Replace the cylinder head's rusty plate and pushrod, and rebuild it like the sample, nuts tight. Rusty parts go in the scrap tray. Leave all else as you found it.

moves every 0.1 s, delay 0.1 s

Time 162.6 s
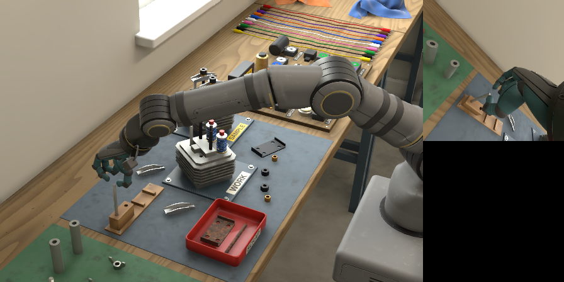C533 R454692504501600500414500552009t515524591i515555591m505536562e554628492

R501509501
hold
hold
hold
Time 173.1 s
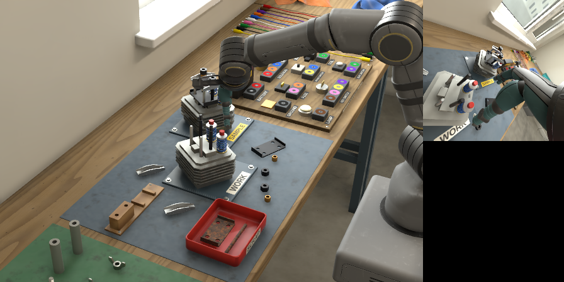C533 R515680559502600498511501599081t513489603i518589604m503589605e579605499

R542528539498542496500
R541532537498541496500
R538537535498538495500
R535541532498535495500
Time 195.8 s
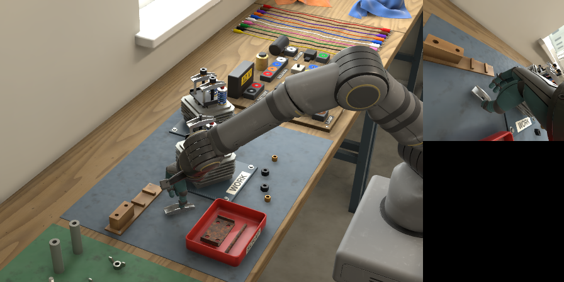C533 R485711517500600500461500592030t512518604i518561605m503560605e562620485

R500516501500503500500
R501511501
hold
hold
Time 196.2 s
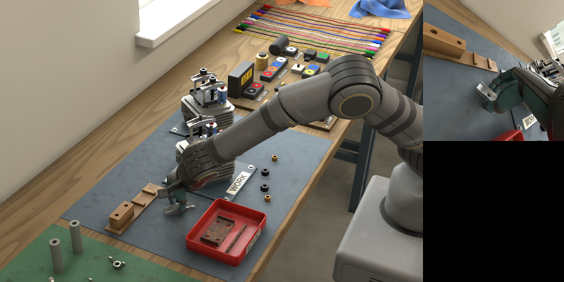C533 R485716517500600500463500593030t512518604i518561605m503560605e560622484

R500500501
hold
Rt500502500i500498500m500498500
Rt500504500i500496500m500496500
hold
Rt500503500i500496500m500496500
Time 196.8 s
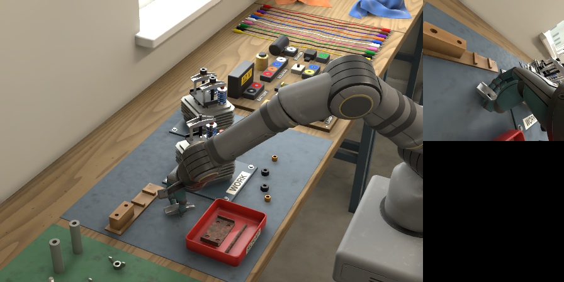C533 R485716517500600500463500593024t513521604i518558605m503557605e560623484

Rt500503500i500496500m500496500
Ri500496500m500496500
Rt500503500i500496500m500496500
Rt500503500i500496500m500495500
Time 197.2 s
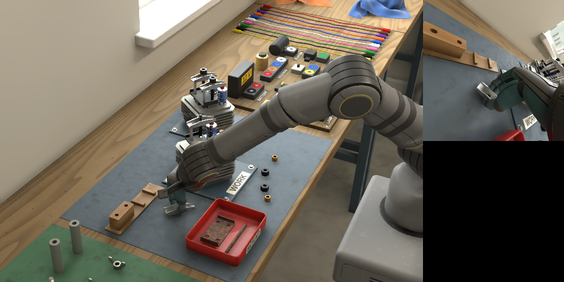C533 R485716517500600500463500593018t513523604i518554605m503553605e560623484

Rt500499500i500499500m500501500
Rt500506499i500498499m500499499
Rt501512497i499494498m500498499
Rt502517495i499491497m500495498
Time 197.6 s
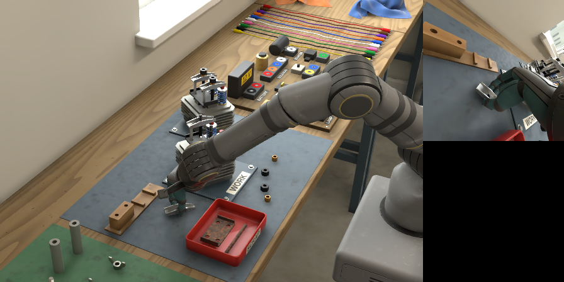C533 R485716517500600500463500593016t513524604i518553605m503553605e560623484

R500498501t502515495
R500492501i500490497m500493498
R500484501t501514496
R502470503
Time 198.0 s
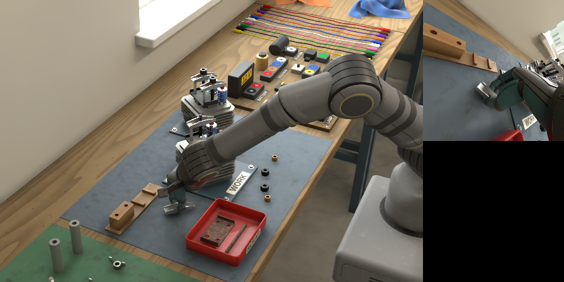C533 R485714517500600500463500593014t513525604i518552605m503552605e561622484

R504457506
R507447512500499499500
R510444519500498499500
R514445526501497498500
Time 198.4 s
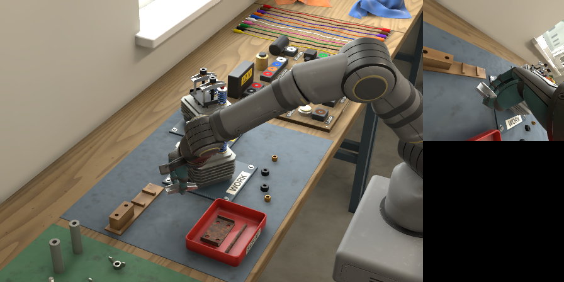C533 R487697520500600500462500593015t513524604i518552605m503552605e568614488

R518449532501496499500
R521454537501495498500
R523460541501495498500
R524468543501495498500
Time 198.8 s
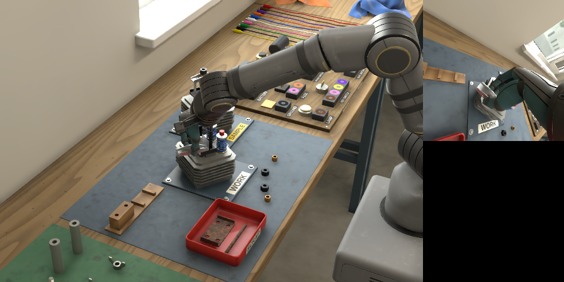C533 R494681532502600501457500590015t513524604i518552605m503552605e579606494

R524477542501496498500
R519488533501496498500
R512498522
R505502511
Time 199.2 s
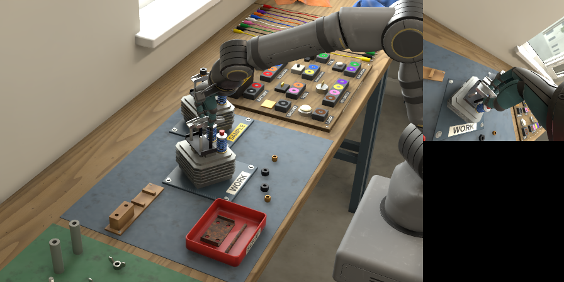C533 R502675544504600503453500588015t513524604i518552605m503552605e585603499

R502503505
R501501503
hold
hold
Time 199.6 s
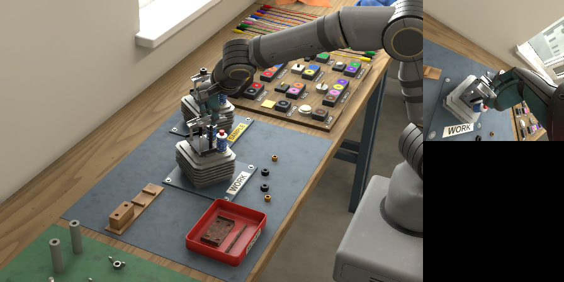C533 R502676545504600503453500588015t513524604i518552605m503552605e585603499

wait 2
R500501501501499500500
R500502501502498500500
R500504501502497499500
R500505501t500515495
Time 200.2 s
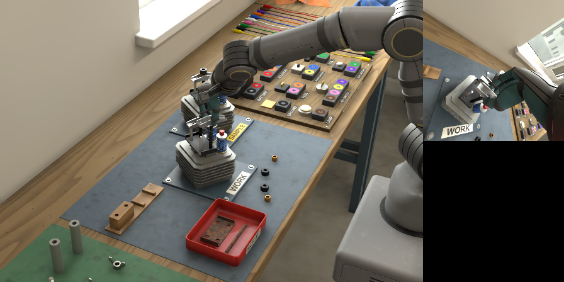C533 R502676545505600505451498587015t513524604i518552605m503552605e585603499

R500506501
R500506501
R500506501
R500505501
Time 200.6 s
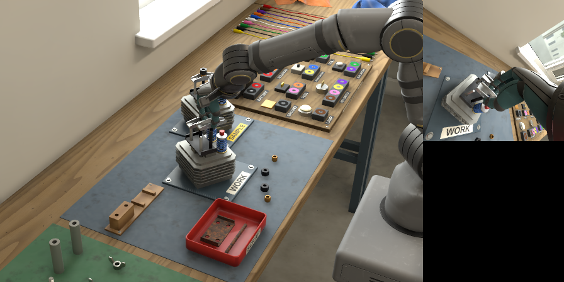C533 R502679545505600505451498587014t512525604i518552605m503552605e584603499

R500505501
R500505501
R500506500
R500506500
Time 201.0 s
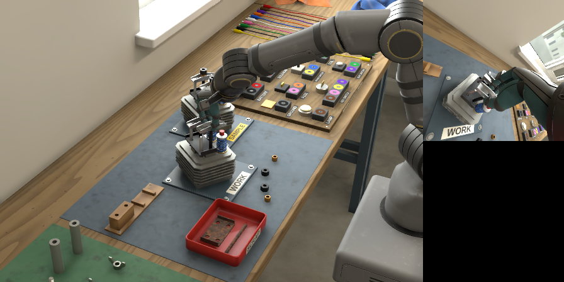C533 R502681545505600505451498587014t512525604i518552605m503552605e584603498

R500506500
R500506501
R500506501
R500506501
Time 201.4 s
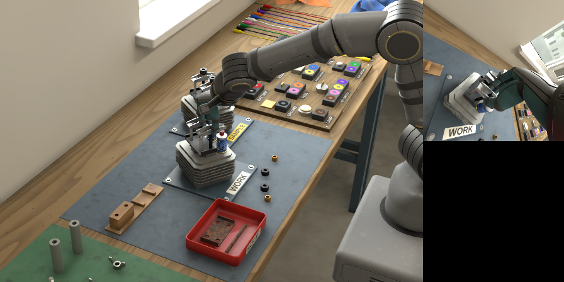C533 R502683545505600505451498587014t512525604i518552605m503552605e583604498

R500504501
hold
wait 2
Rt500508498i499495499m501497499
Rt501500500i500499500m500499500
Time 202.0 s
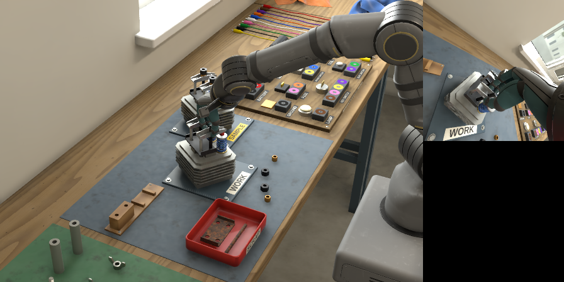C533 R502684545505600505451498587015t512525604i518552605m503552605e582604498

R500498501t500499500i500501500m500501500
R500496501t500499500i500502500m500502500
R500491501t500499500i500502500m500503500
R500486500t500498500i500503500m500503500
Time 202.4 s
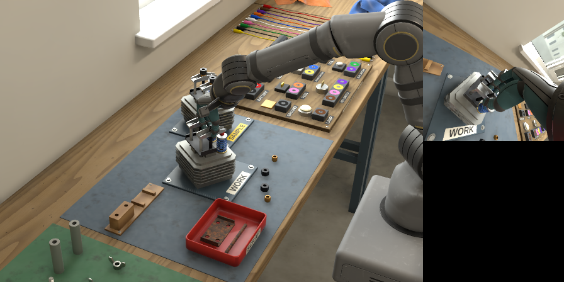C533 R502683545505600505451498587019t513523604i518554605m503554606e583604498

R501482500t500494500i500506500m500507500
R501482500t500495500i500506500
R500487501t500497500
hold
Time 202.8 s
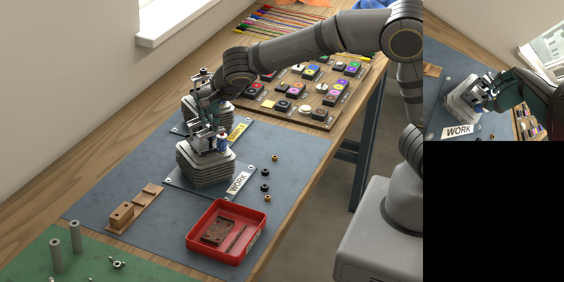C533 R502678545505600505451498587029t512518604i518560605m503560606e585603499

hold
Rm500500499
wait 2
Rt500497501i499505501m500497498
Rt500489502i498514502m501486490
Rt500479501i496522500m502476473
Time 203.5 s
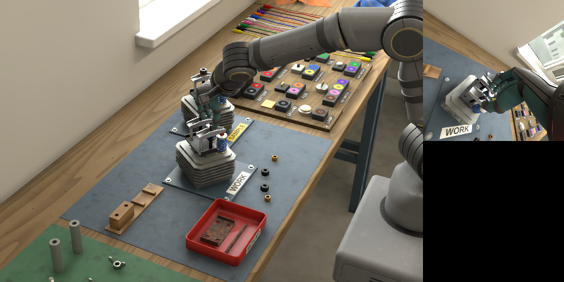C533 R502677545505600505451498587033t512516605i517564606m503559604e585603499

Rt501476498i496522497m502480465
Rm501490470
Rm501498483
Rt500496499m500500493
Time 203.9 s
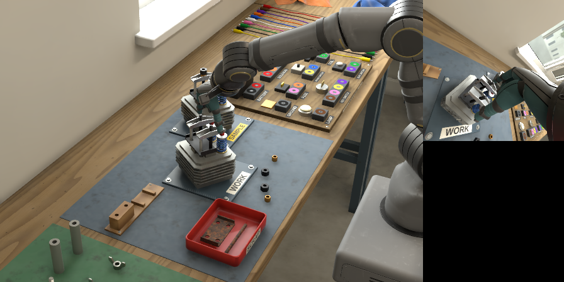C533 R502677545505600505451498587056t513492604i513585605m505536567e585603499

hold
Ri500503499
R500499502t500502501i500497501
R500497507500499500500t500508501i500491500
R501495515500497500500t500512501i500488500
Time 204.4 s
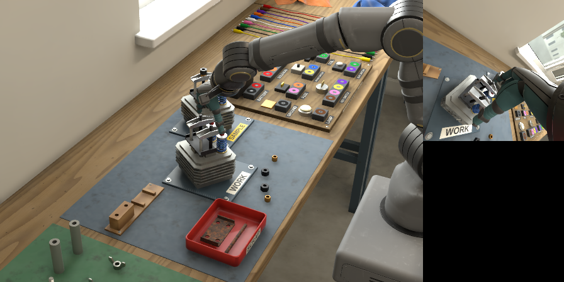C533 R502677546505600505451498587058t513490604i513585605m505536563e585603499

R507500527499493500500t500512501i500490500
R514507536499488500500i500490500
R525516539498482500500t500505499i500488500
R532521535498477500500t500503498i500489500
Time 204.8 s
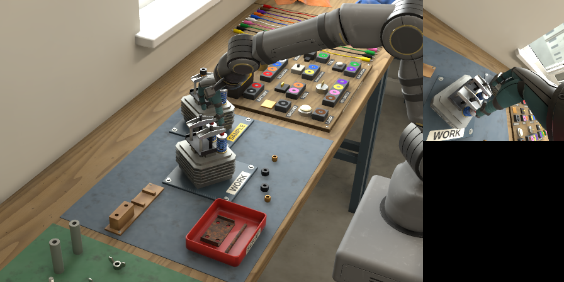C533 R505677555505600505442499582037t513504606i513570606m505536563e587602502

R536522527498474500500t500506499i500489500
R536522520498473500500t500509500i500495500
R534521515498472500500t500511500i500495500
R532520511499472500500t500511500e515499517
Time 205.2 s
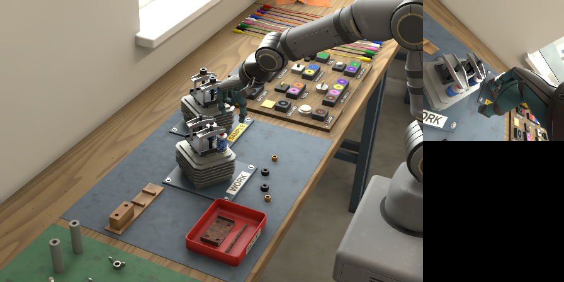C533 R517685563504600503421501561024t513511605i513559606m505536563e594601508

R530518509499471500500t500500499i500497500e513501518
R530519507499469500500t499500500i500499500e510502519
R530521506498464500500t499504500i499500500
R530523504498459501500t500506499i500495498m500500499
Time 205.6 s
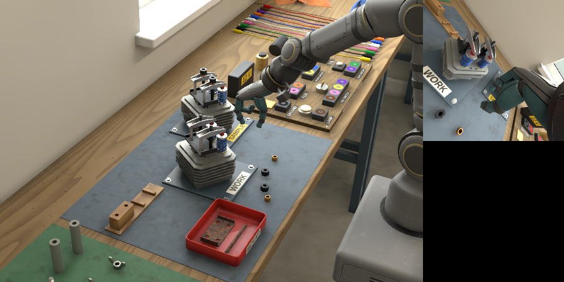C533 R528692566503600503404502529018t513516604i513557606m505536563e598601514

R529524503497455501500t500501500i499500500m500501500
R526525502498454501500t500502500i500501500m500501500
R522526501498455501500m500500501
R518526501499460501500
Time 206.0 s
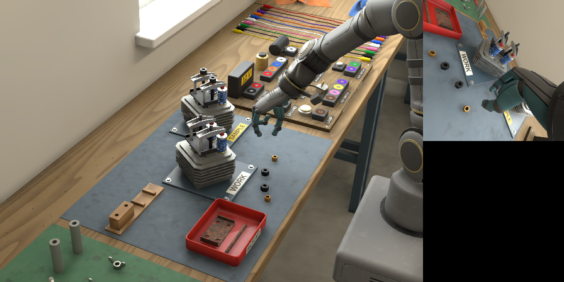C533 R538701566501600501403501477014t512520604i513556605m505537562e596605526

R512523500499470501500
R507518500499481500500t500501500
R503511500500490500500
R501506500
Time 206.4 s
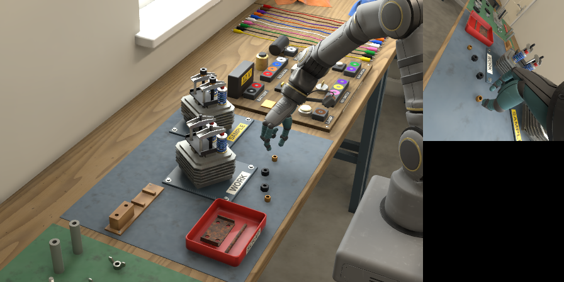C533 R542708566500600500416500445013t513521604i513557605m505537563e594610534

hold
hold
hold
R501505500
R501511500
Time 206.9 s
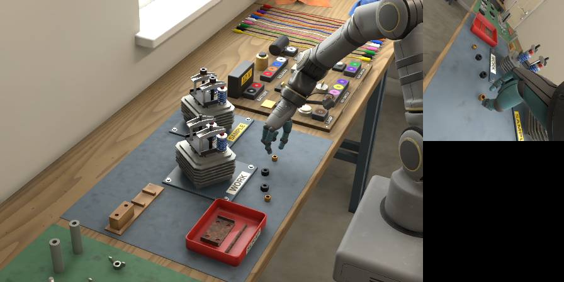C533 R542709566500600500417500444012t513522604i513557605m505537563e594611534

R501516501
R500517501
R500511501
R500506500
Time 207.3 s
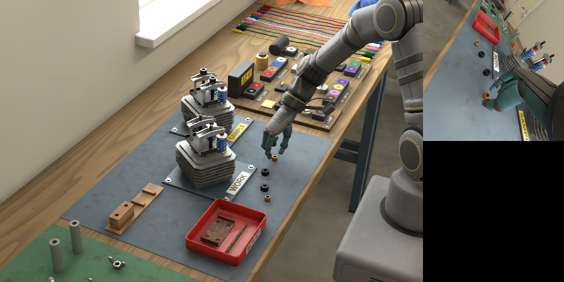C533 R543715566500600500417500444012t513522604i513557605m505537563e593613537

hold
hold
hold
Rt500503500i500497500
Rt500505500i500495500
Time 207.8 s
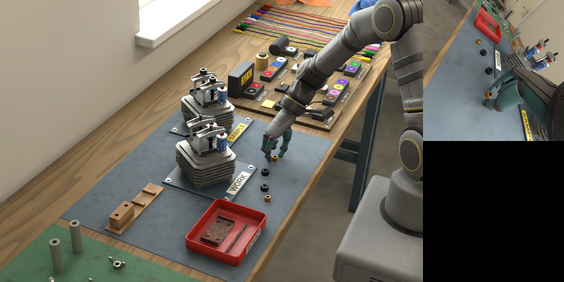C533 R543715566500600500417500444012t513522604i513556605m505537563e593613538

hold
Rt500504500i500495500
Rt500504500i500495500
Rt500504500i501495500
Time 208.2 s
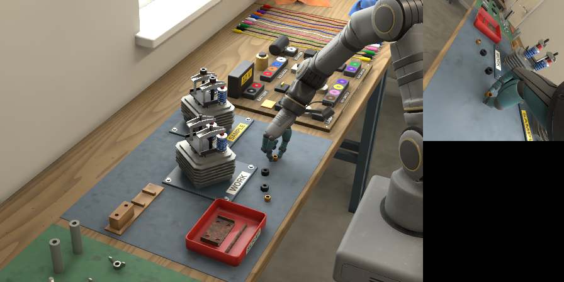C533 R543715566500600500417500444004t513527605i513551606m505537563e593613537

Rt500501500i500498500
Rt500505498i501495498m500500499
Rt501509497i502491496m500500497
Rt501510497
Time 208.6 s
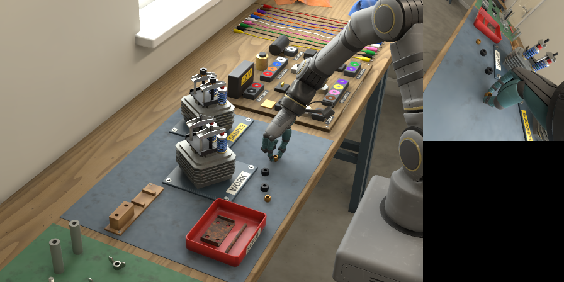C533 R543715566500600500417500444002t513528604i514549605m505537562e593613537

R500499500t501510497i501491497m500500497
R500493500m500500497
R499484500
R495471499m500500497
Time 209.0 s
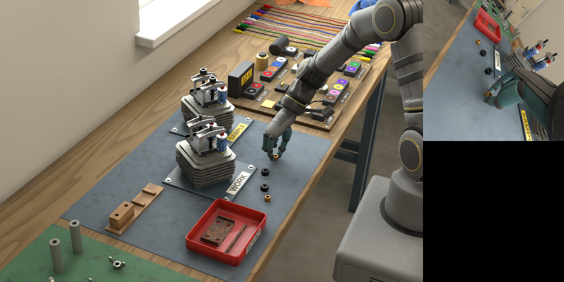C533 R543713566500600500417500444002t513528604i513549605m505537558e594612536

R489460498
R480452496500501500500
R472450494499502500500m500500498
R464452491499503500500
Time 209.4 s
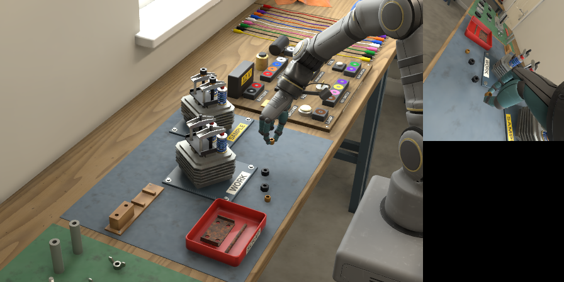C533 R537698565500600501417500444002t513528604i513549605m505537556e594607529

R459456490499503500500
R454460489500504500500m500500498
R451464489500504500500
R448468489500504500500
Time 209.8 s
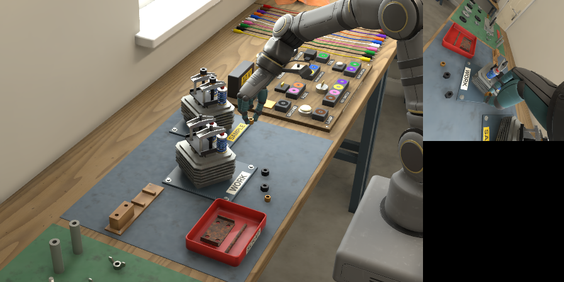C533 R522684562500600500415500448002t513528604i513549605m505537554e592606525

R447471489500504500500
R449477489500504500500
R453483489500504501500
R464493491500503501500
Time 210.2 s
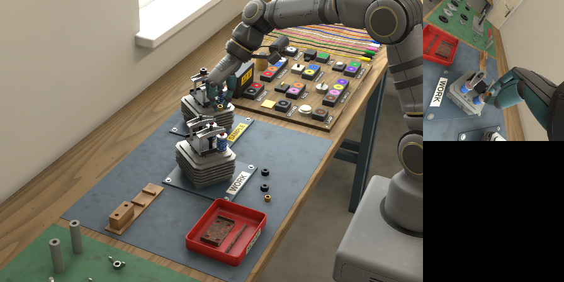C533 R504675558501600500412501452002t513528604i513549605m505537553e585609526

R476500494500502501500
R488503498
R495503500
R498501500
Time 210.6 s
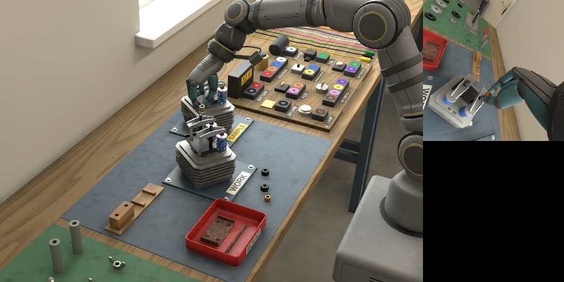C533 R497675557500600500411500454002t513528604i513549605m505537553e581612527

hold
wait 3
R500500501
R499502500
R499504500
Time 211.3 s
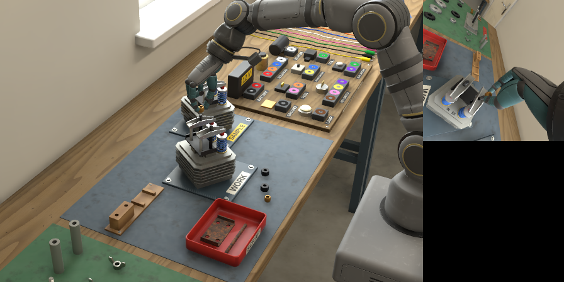C533 R497676557500600500411500454002t513528604i513549605m505537553e581612527

R499505499
R500506500
R500506500
R500506501
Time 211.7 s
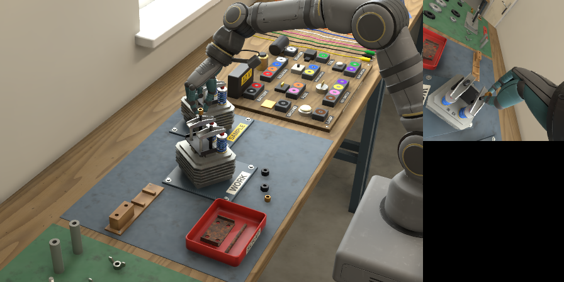C533 R497678556500600500411500454002t513528604i513549605m505537553e581612528

R500506500
R500506500
R500507500
R500506500
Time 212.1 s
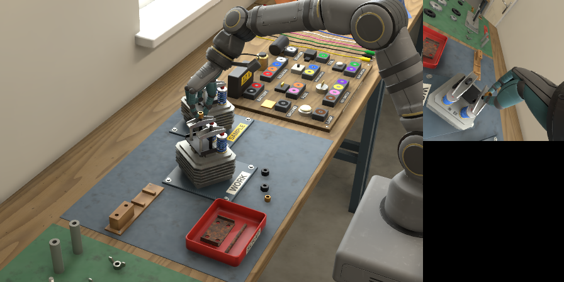C533 R497680556500600500411500454002t513528604i513549605m505537553e580612528

R500506501
R500506500
R500506500
R500505500
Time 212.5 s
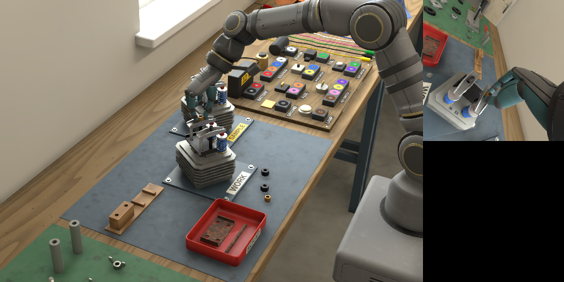C533 R497682556500600500411500454002t513528604i513549605m505537553e580613529

hold
hold
hold
Rt501505499i501495499
R500499500t500499500i500499500
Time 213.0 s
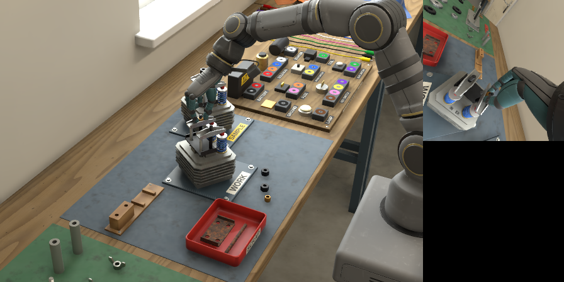C533 R497683556500600500411500454003t513528604i513549605m505537553e580613529

R500498500i500501500
R500496501t500499500i500502500
R500489501t500498500i500502500
R501482500t500497500i499503500
R505474496500499500500t500495500i499505500m500500502
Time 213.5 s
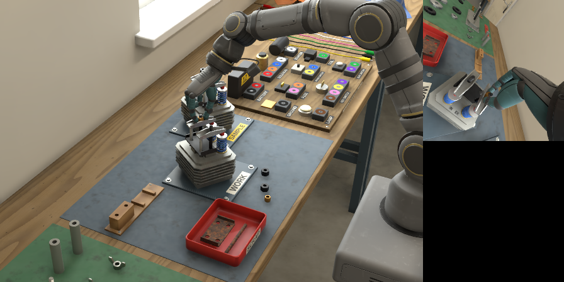C533 R497681556500600500411500454006t513525605i513551606m505537553e581612528

R512473491500497500500t500497500m500499506
R526483481500494500500
R538497472500492500500i500502500m500500503
R547512466500490500500m500500502
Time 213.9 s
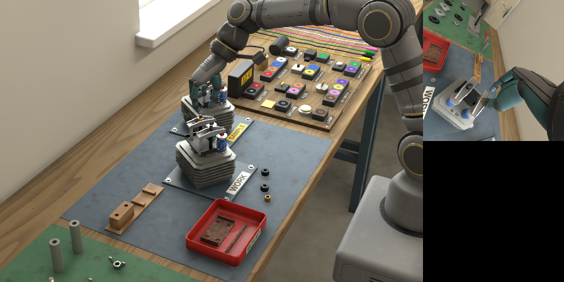C533 R502673552500600500413500450011t512522605i512556606m505536559e587607523

R550523463500489500500m500500502
R549532464499489499500
R547538466499489499500m500500502
R543543468499490499500
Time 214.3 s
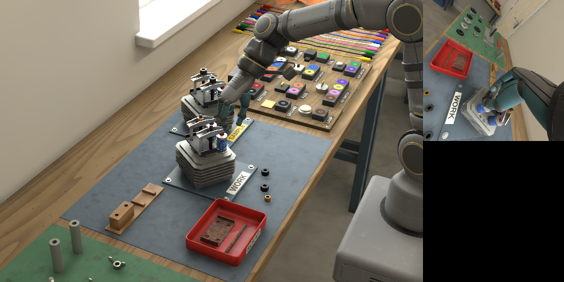C533 R519681539499600500420500440012t512522605i513557606m505536560e595602514

R540548471500491499500
R533552475500493499500m500501501
R526552481500494499500
R517543489
